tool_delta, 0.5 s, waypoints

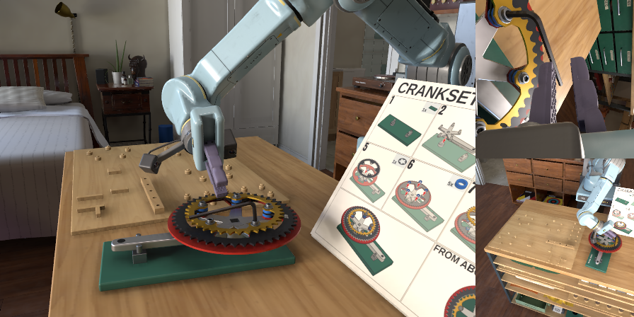R -23 201 531, 29 51 -81, 3 -85 -53, 14. Base. Camera 1156, 0 29 96, 100 -1 0

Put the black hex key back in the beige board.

R498487507497500500501
